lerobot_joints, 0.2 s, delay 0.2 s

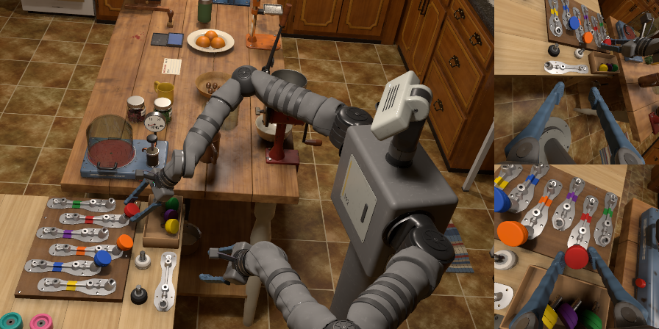R joints 96 50 -121 99 62 -57 -111, 669 -334 16, 61 -10 -79, 23 -93 29, 46. L joints 103 42 -115 129 -141 42 78, 485 10 122, 40 -58 -70, -45 -80 40, 53. Camera 711 994 1346, -22 -73 -65, -97 21 9
{"right_j1.pos": 95.7, "right_j2.pos": 50.4, "right_j3.pos": -121.2, "right_j4.pos": 98.7, "right_j5.pos": 61.8, "right_j6.pos": -56.8, "right_j7.pos": -111.4, "right_grip.pos": 37, "left_j1.pos": 102.7, "left_j2.pos": 42.1, "left_j3.pos": -115.4, "left_j4.pos": 128.9, "left_j5.pos": -141.3, "left_j6.pos": 41.5, "left_j7.pos": 77.7, "left_grip.pos": 43}

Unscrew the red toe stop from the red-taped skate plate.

{"right_j1.pos": 103.7, "right_j2.pos": 47.5, "right_j3.pos": -131.8, "right_j4.pos": 97.5, "right_j5.pos": 66.1, "right_j6.pos": -48.4, "right_j7.pos": -162.8, "right_grip.pos": 30, "left_j1.pos": 102.7, "left_j2.pos": 42.2, "left_j3.pos": -115.5, "left_j4.pos": 129.0, "left_j5.pos": -141.3, "left_j6.pos": 41.5, "left_j7.pos": 77.7, "left_grip.pos": 43}
